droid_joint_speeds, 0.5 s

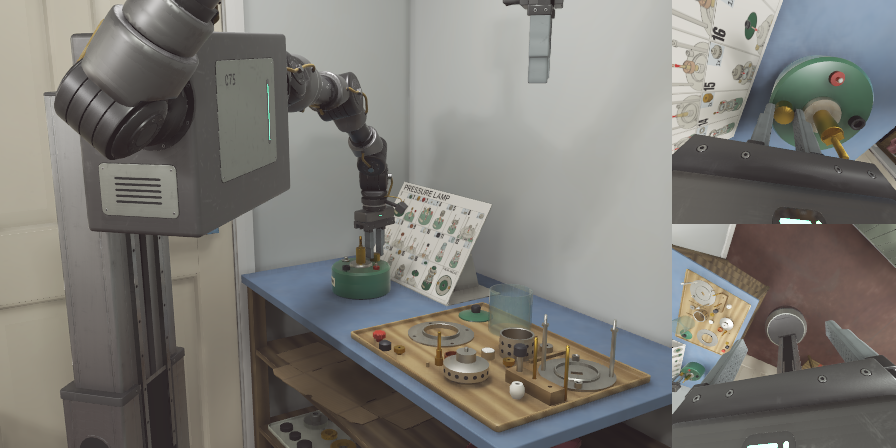R joints 141 -1 -131 70 -74 61 150, 556 -103 607, 0 0 -100, 0 -100 0, 110. L joints 25 87 -102 49 -16 37 -130, 121 848 96, 1 0 -100, -51 -86 0, 27. Torso joints 891. Base. Camera 580 -1041 639, -28 93 -23, 96 28 -2

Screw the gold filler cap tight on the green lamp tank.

[0.00, 0.00, 0.00, 0.00, 0.00, 0.00, 0.00, 0.00, -0.09, 0.01, 0.14, 0.00, -0.08, 0.00, 0.87, 0.62, 0.000, 0.000, 0.000, 0.000]
